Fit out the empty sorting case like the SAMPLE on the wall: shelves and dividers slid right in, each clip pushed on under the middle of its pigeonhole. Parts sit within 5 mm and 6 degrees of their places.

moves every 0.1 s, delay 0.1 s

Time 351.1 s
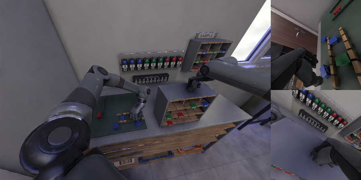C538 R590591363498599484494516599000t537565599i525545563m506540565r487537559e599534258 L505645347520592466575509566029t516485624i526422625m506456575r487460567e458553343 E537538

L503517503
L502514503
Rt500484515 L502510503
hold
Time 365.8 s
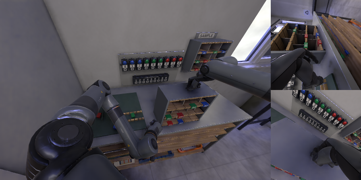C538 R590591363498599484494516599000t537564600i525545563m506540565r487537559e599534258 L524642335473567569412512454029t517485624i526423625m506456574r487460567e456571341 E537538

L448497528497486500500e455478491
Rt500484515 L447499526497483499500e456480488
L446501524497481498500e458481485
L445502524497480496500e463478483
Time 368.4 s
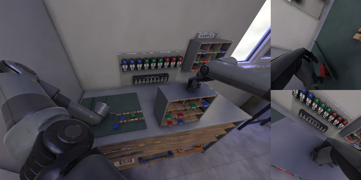C538 R590591363498599484494516598000t537565599i525545563m506540565r487537559e599534258 L428647365451587499517509402029t517485624i526423625m506456574r487460567e406536312 E537538

L503516503
L502512503
L501508503
L502505503
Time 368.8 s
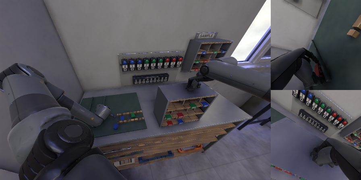C538 R590591363498599484494516598000t537565599i525544563m506540565r487537559e599534258 L428653365451587500517509402029t517485624i526423625m506456574r487460567e408540316 E537538

hold
L502502503
Rt500485515 Lt500496500i500503500
Lt500494500i500505500
Lt500494500i500505500
Lt500495500i500506500
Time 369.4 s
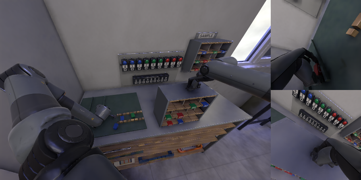C538 R590591363498599484494516598000t537565599i525545563m506540565r487537559e599534258 L428653365451587500517509402025t517482624i526425625m506456574r487460567e408540316 E537538

Lt500496500i500506500
Lt500500499i500502500
Lt500494499i499506499r500500499
Lt501488498i499510497m500500497r500500497
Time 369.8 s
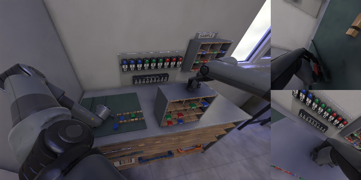C538 R590591363498599484494516598000t537565599i525545563m506540565r487537559e599534258 L428653365451587499517509402020t517480624i526429625m506456574r487460567e408540316 E537538

Lt501485497i499513496
Lm500500497r500500497
Lt502485497i499513497m500500497r500500497
Lm500500497r500500497
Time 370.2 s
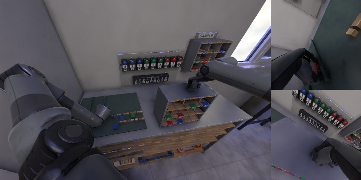C538 R590591363498599484494516598000t537565599i525545563m506540565r487537559e599534258 L428653365451587500517509402016t516477623i525432624m506456571r487460563e408540316 E537538

Lt503486497m500500497r500500497
Lm500500497r500500497
Rt500486515
Lm500500497r500499497
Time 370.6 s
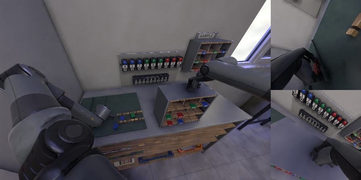C538 R590591363498599484494516598000t537565599i525545563m506540565r487537559e599534258 L428653365451587500517509402016t516477623i525432625m506456568r487460560e408540316 E537538

L502501503
hold
Lm500499498r500499499
hold
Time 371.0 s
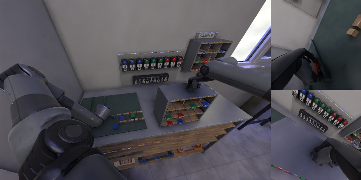C538 R590591363498599484494516598000t537565599i525545563m506540565r487537559e599534258 L428653365451587500517509402016t516477623i525432625m506456564r487458557e408540316 E537538

hold
Rt500485515 L503494503
L505486503
L519482499500503501500
L535482495499506502500
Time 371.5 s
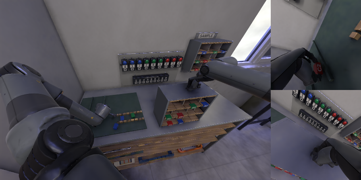C538 R590591363498599484494516599000t537565599i525545563m506540565r487537559e599534258 L429648365451587500517509402017t516477623i525432625m506455564r487458557e408538314 E537538

L549487491499509503500
L558493489500511503500
L562496488500511502500e520516525
L561497488499511502500
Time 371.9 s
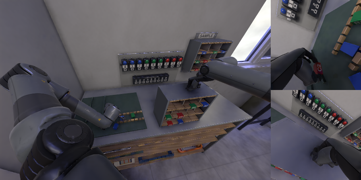C538 R590591363498599484494516599000t537565599i525545563m506540565r487537559e599534258 L450643359449586507502510401017t516477623i525432625m506455564r487458557e410540318 E537538

L562497488499512503500
L560498487499511503500
L560497486499512502500
L561496484500513502500e540518525
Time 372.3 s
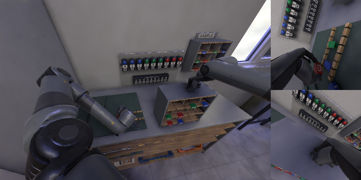C538 R590591363498599484494516599000t537565599i525545563m506540565r487537559e599534258 L479640352448584517482509402017t516477623i525432625m506455564r487458557e426551332 E537538

L559497483500513502500e545518522
L559497482500513502500e544517518
L558497480500514501500e544515514
Rt499484515 L557497478500516500500e545513510
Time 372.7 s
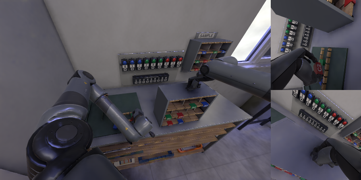C538 R590591363498599484494516599000t537565599i525545563m506540565r487537559e599534258 L501637344450582527465509407017t516477623i525432625m506455564r487458557e440557339 E537538

L555496476500517500500e543513506
L554496474500517500500e543512503
L554497476500517499500e544508500
L556497479500518499500e543504498
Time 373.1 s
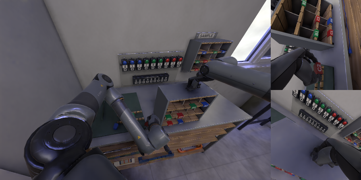C538 R590591363498599484494516598000t537565600i525545563m506540565r487537559e599534258 L525635332458582540442510419017t516477623i525432625m506455564r487458557e460563342 E537538

L558498486500517499500t504486497r500499500e540501496
Rt500485515 L560498492499515499500e537500494
L561499499499514499500e533499493
L562500504499513499500e532496492
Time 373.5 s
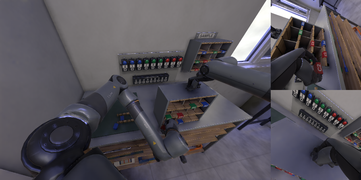C538 R590591363498599484494516598000t537565600i525545563m506540565r487537559e599534258 L551633325470582549425511435017t517477623i525432625m506455564r486457557e479564341 E537538

L562500509499512499500
L562500512498511500500
L561501515498510500500
Ri500500501 L561501517498510499500e527498487
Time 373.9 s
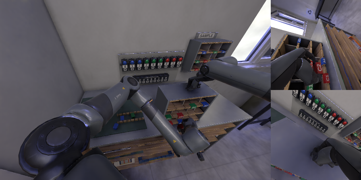C538 R590591363498599484494516599000t537565599i525545563m506540565r487537559e599534258 L580632328479582553414510450017t518477623i525432625m506455564r486457557e496562335 E537538

Ri500500501 L561502518498510499500e527498485
Ri500500501 L560501519498510499500e527501483
Ri500499500 L560502520498509499500e529503479
Ri500499500 L558502522498509499500
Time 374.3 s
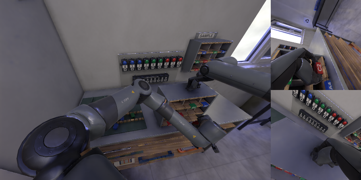C538 R590591363498599484494516599000t537565599i525545563m506540565r487537559e599534258 L603632333486583553408509461017t518477623i525432625m506455564r486457557e505562329 E537538

Ri500499500 L543502527499507499500
Rt500484515i500499500 L525502532499505499500
Ri500500501 L510503530
Ri500500501 L502504522
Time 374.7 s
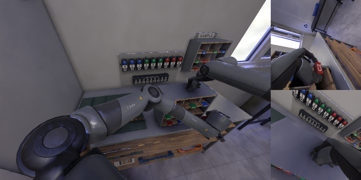C538 R590591363498599484494516598000t537565599i525545563m506540565r487537559e599534258 L619631343492584553405509470017t518477623i525432625m506455564r486457557e514565321 E537538

Ri500500501 L500504514t501486497
Ri500499500
Ri500499500
hold
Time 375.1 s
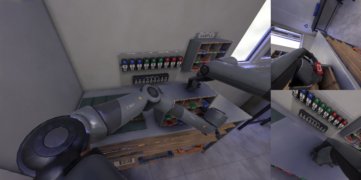C538 R590591363498599484494516599000t537565599i525545563m506540565r487537559e599534258 L619631346492584553405510470017t516477623i525432625m506455564r486457557e514565322 E537538

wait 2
L502504504
Rt499484515 L502505504
hold
L502504504
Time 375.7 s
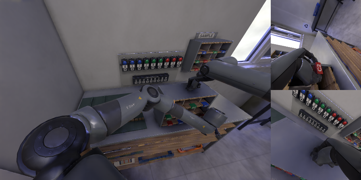C538 R590591363498599484494516599000t537565599i525545563m506540565r487537559e599534258 L619632346492584553405510470017t516477623i525432625m506455564r486457557e514565322 E537538

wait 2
L501503506500498501500
L500502508501497501500
L501502509501497500500
L501502511500498500500
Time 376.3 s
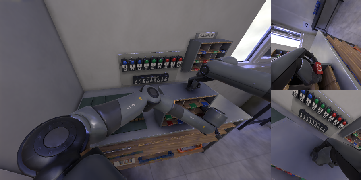C538 R590591363498599484494516599000t537565599i525545563m506540565r487537559e599534258 L618631347490583554406510467017t516477623i525432625m506455564r486457557e514565321 E537538

L500503512
L500503512
Ri500500501 L501504510
Rt500484515i500500501 L501504511
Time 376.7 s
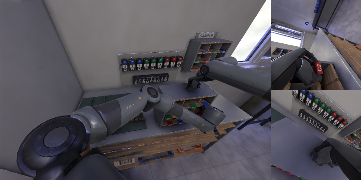C538 R590591363498599484494516599000t537565599i525545563m506540565r487537559e599534258 L618631350490583554406510466016t516477623i525432625m506455564r486457557e514565322 E537538

Ri500501500
Rt500484515i500500499
hold
Ri500499500
L502504504499500500500
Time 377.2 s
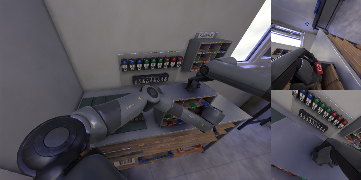C538 R589591363498599484494516598000t537565599i525546563m506540565r487537559e598534259 L618631351490583555406511467016t517476623i525433624m506455564r486457556e514566322 E537538

Rt500483515
hold
hold
L502503504
